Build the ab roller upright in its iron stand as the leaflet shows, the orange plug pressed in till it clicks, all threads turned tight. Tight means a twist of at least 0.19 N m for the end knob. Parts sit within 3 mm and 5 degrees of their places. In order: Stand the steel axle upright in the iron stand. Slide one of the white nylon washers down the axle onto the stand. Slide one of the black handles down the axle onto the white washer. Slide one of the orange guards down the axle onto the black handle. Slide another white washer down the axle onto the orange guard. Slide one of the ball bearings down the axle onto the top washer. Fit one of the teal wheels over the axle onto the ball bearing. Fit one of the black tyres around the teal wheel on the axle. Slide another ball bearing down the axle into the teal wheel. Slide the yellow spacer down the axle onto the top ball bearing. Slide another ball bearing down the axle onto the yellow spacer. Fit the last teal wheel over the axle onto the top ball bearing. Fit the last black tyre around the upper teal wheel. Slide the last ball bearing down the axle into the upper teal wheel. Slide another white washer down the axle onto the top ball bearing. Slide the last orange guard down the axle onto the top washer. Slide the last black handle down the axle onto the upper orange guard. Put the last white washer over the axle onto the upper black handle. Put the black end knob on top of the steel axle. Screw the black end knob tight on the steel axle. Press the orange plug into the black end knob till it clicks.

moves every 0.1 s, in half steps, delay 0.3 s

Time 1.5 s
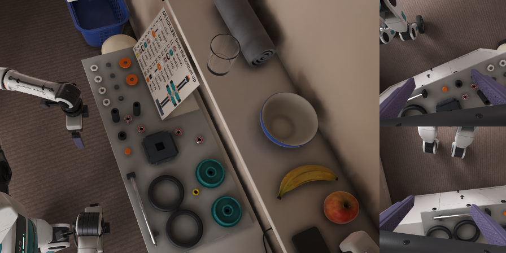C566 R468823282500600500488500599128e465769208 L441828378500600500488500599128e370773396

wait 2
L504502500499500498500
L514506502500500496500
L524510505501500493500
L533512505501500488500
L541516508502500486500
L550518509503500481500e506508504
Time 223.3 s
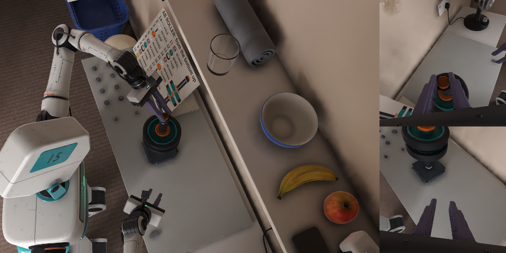C566 R513846324525579556592499460029e493770215 L520807386555577467448501415027e428785449

L498514501
L500506500
L500500500
L500498500
hold
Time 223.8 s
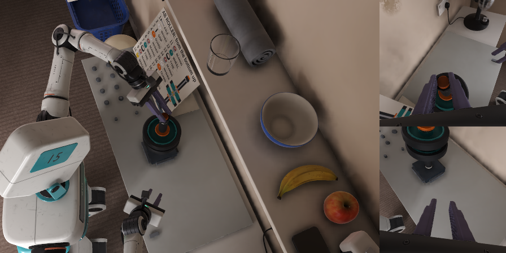C566 R513847324525579556592500460029e493770215 L520807386553578467448500415027e428784448

hold
hold
L500500500500500500516
L500504500
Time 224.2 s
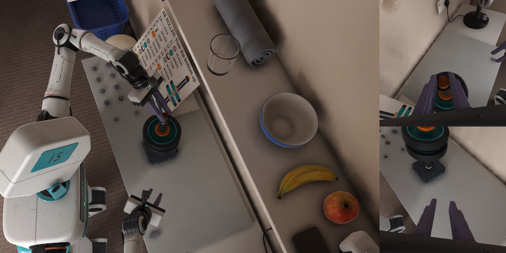C566 R513846324525579556592500460029e493770215 L520807386552579468448500415027e429783448

hold
hold
hold
hold
hold
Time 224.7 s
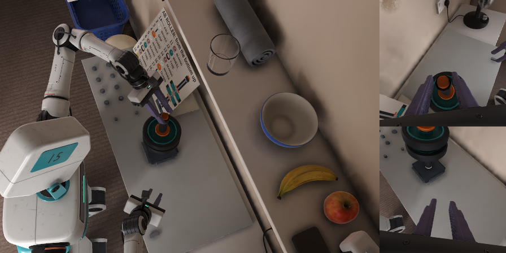C566 R513846324525579556592500460029e493770215 L520807386552579468448500415043e429784448

hold
L494488505
L483474512
L468462521
L453458532500500500518
L438472547
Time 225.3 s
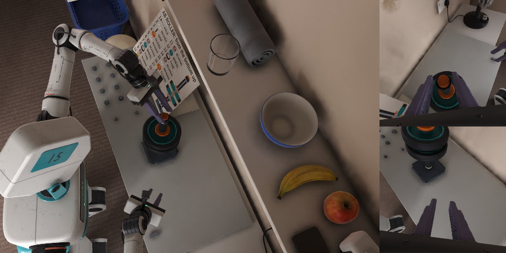C566 R513846324525579556592500460029e493770215 L518804387552579468448500415043e428784448

L426492559
L419506564
L418512567
L421514564
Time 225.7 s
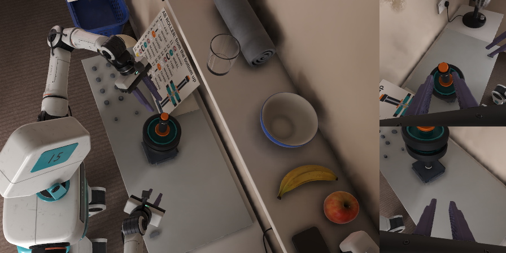C566 R513846324525579556592500460029e493770215 L503798399553578468448500415057e420793450

L428512559
L445510544
L466506528e488518497
L484504514
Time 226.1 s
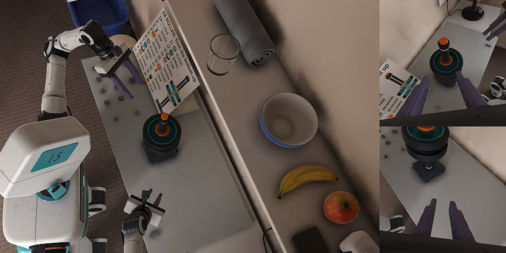C566 R513846324525579556592500460029e493770215 L488801410553578467448500415061e414810451

hold
hold
hold
hold
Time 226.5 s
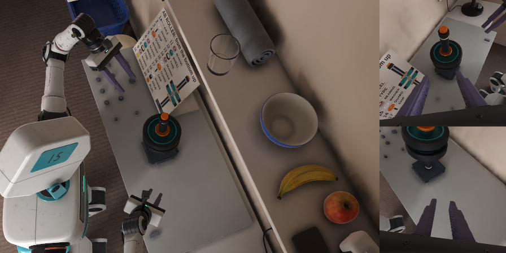C566 R513846324525579556592500460029e493770215 L483801414553578468448500415061e412813450

hold
hold
hold
hold
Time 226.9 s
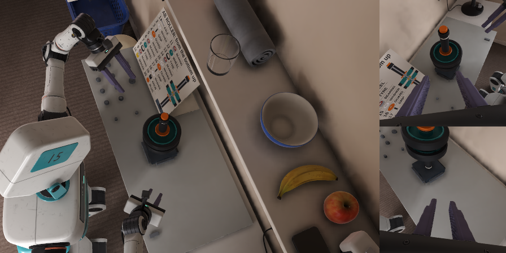C566 R513846324525579556592500460029e493770215 L483801414552579468448500415061e412813450

hold
hold
hold
hold
